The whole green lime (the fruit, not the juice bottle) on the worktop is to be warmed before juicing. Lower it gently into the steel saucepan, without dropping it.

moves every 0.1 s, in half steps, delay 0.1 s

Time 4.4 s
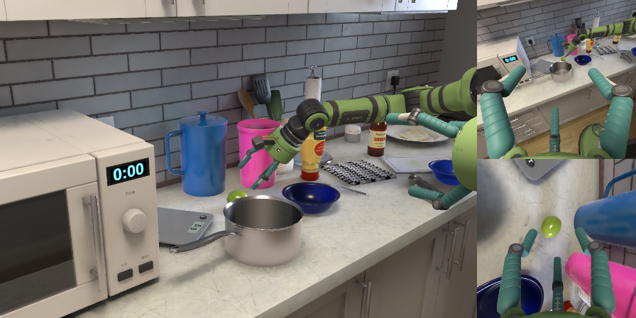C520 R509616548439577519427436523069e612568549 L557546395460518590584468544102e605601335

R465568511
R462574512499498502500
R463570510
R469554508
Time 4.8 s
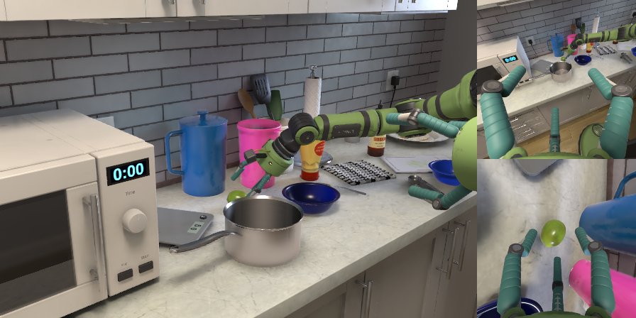C520 R503626550439577519427436523069e608576544 L556546396460518590584468544102e605601335

R475540505502500501500
R485524503
hold
hold
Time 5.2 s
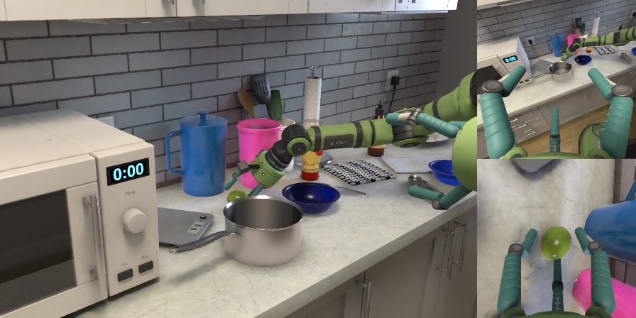C520 R500631551438576519427435523069e604579541 L556546396460518590584468544102e605601335

hold
hold
R500500500500500500475
hold
hold
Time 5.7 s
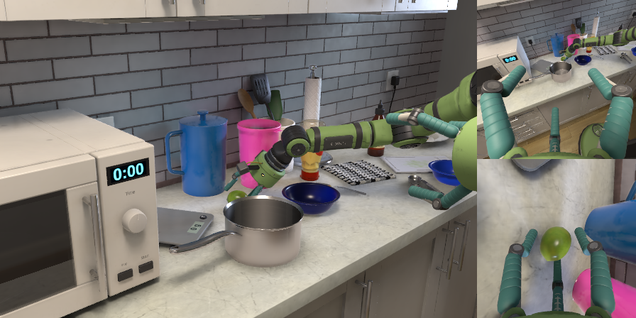C520 R500631551438576519427435523053e604580541 L557546396460518590584468544102e605601335

hold
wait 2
R500494500500500500495
R500480500
R500458500
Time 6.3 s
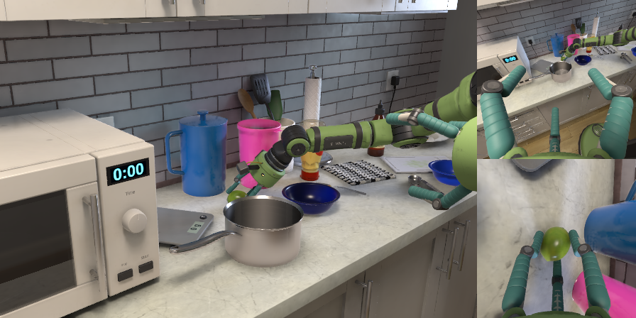C520 R500631551438576519427435523048e604579542 L556546396460518590584468544102e605601335

R500432500
R502410496499498497500
R502394492498494495500
R501392489498494495500
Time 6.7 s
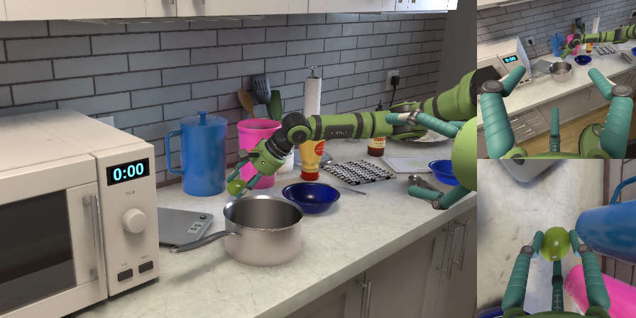C520 R500619550439577519426436522047e605574545 L557546396460518590584468544102e605601335

R502402488498494495500
R504428488
R502458492499496497500
hold
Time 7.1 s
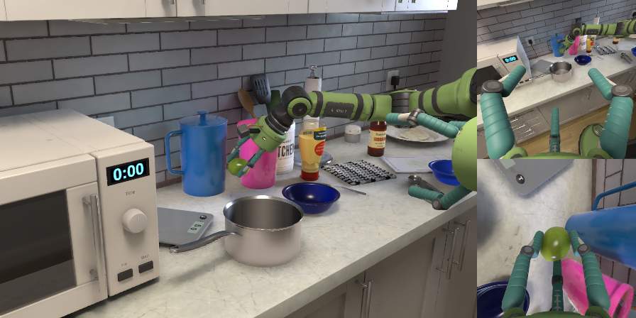C520 R500606549440579516424438521047e604568547 L557546396460518590584468544102e605601335

hold
hold
hold
hold
R505492487
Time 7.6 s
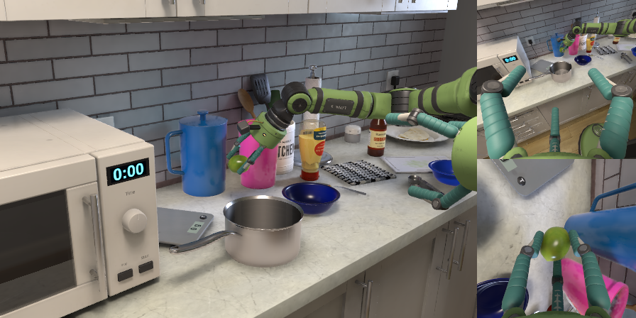C520 R500605548440579516424438520047e603567547 L556546396460518590584468544102e605601335

R510486472500498500500
R515476449499498497500
R522470428500496496500e500500500
R529468405498494495500e495504497
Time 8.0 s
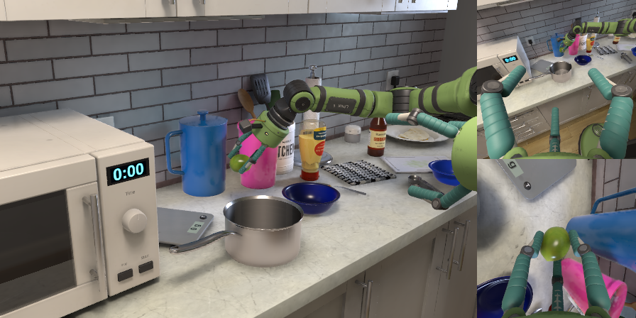C520 R502603542441579515423439520047e604566547 L557546396460518590584468544102e605601335

R535470385498494495500
R540476372498492495500
R541482366498492495500
R541490361498492495500
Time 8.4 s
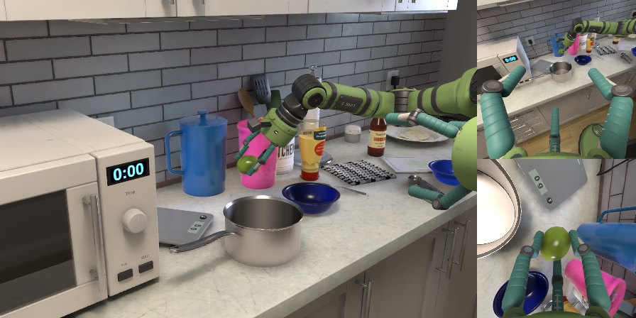C520 R508598524443581513421441517047e602568546 L557546396460518590584468544102e605601335

R541496361498492495500
R538508362499492493500
R532524368499492493500
R516556396497492494500
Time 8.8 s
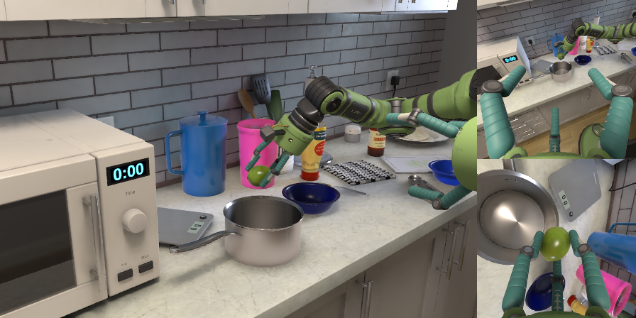C520 R514599502445583510418444514047e595575540 L557546396460518590584468544102e605601335

R497586428498494495500e485558456
R483606464497494496500
R476610485
R475600496499496497500
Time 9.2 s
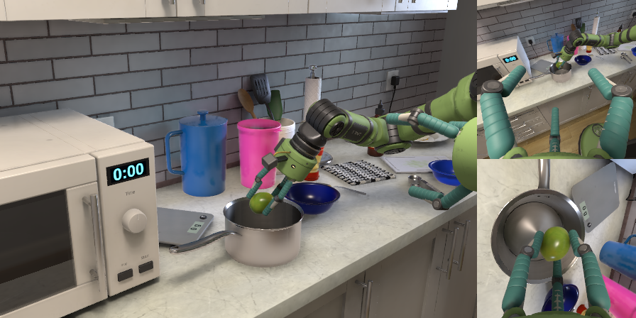C520 R512613493447584508417446512047e593583534 L556546395460518590584468544102e605601335

R478588500
R481572502
R486560502
R487546502
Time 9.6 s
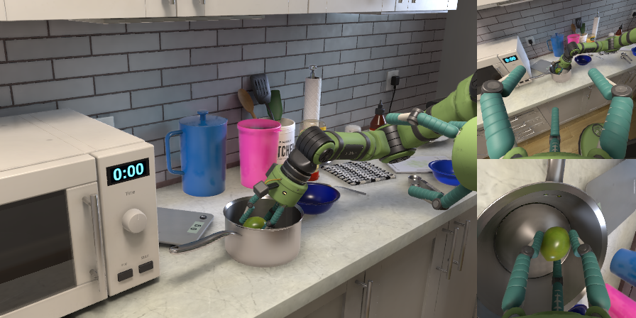C520 R509626493448585507416447511047e594587532 L556546395460518590584468544102e605601335

R490532502
R495520502
hold
hold
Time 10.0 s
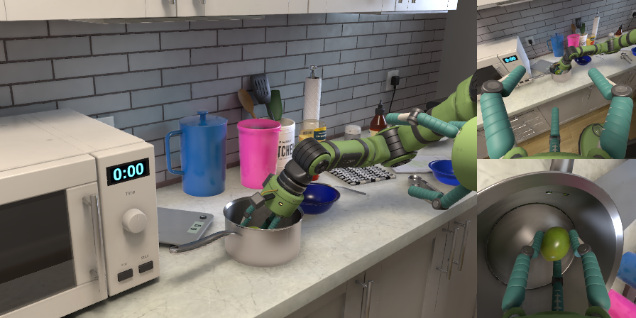C520 R508630494447585507416447511047e594588531 L557546396460518590584468544102e605601335

hold
hold
R500502500500500500516
hold
hold
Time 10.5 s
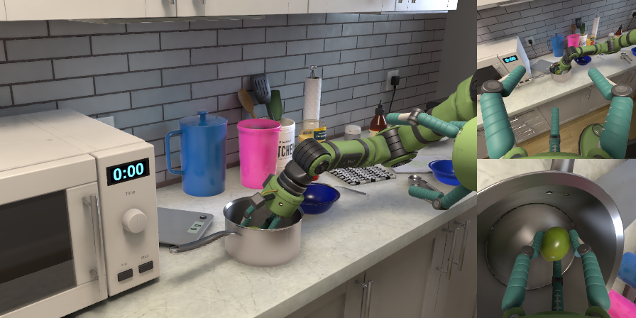C520 R508630494447585507416447511054e594588531 L557546396460518590584468544102e605601335

hold
R500498500
R503488499
R507472499
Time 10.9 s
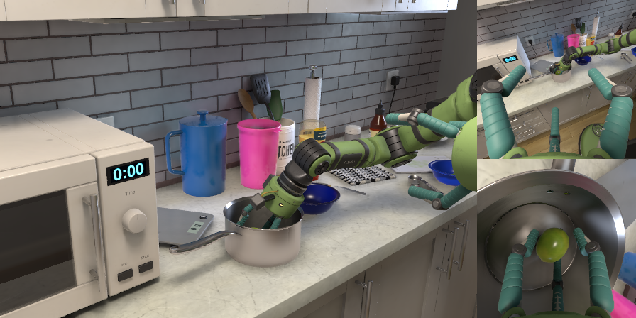C520 R508630494447585507416447511064e594588531 L557546396460518590584468544102e605601335

R513452498
R519434498
R524414497
R529398497500500500539
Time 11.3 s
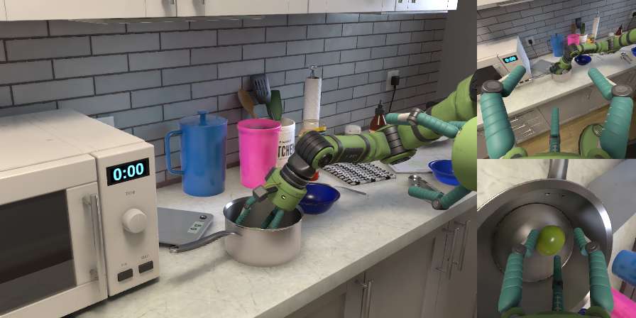C520 R510623493447585507416447511064e594585533 L556546396460518590584468544102e605601335

R531388496e485468515
R534384495
R531390496
R527402496
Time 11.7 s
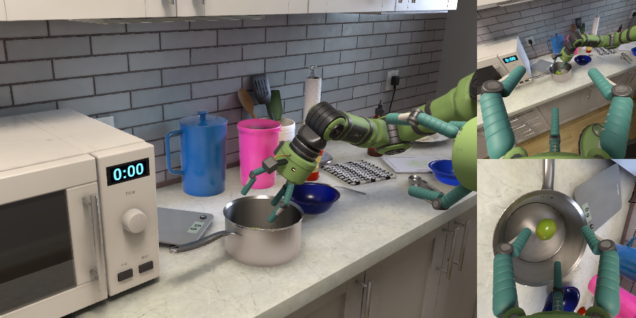C520 R515606493447584507416446511102e592580536 L557546396460518590584468544102e605601335

R522422496
R517440498
R512462499e490478506
hold
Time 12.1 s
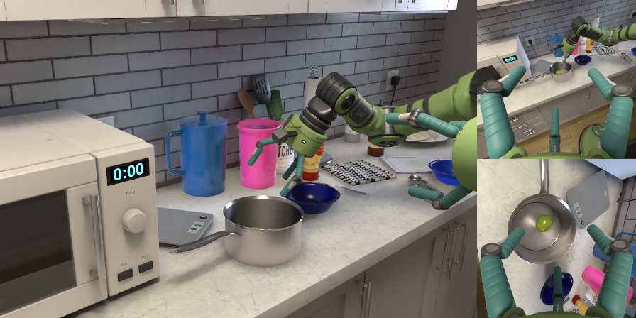C520 R518593492447584507416446511102e589576536 L557546396460518590584468544102e605601335

hold
hold
hold
hold
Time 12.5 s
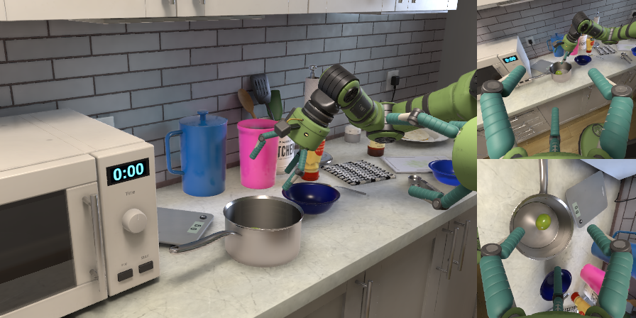C520 R519592492447585507416447511102e589575537 L557546396460518590584468544102e605601335

hold
hold
hold
hold
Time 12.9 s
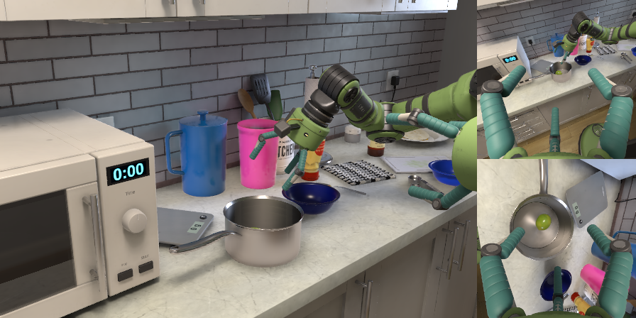C520 R519592492447585507416447511102e589575537 L557546396460518590584468544102e605601335

hold
hold
hold
hold
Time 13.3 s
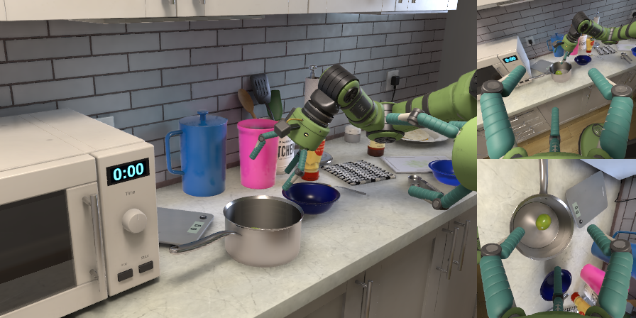C520 R519592492447585507416447511102e589575537 L557546396460518590584468544102e605601335

done
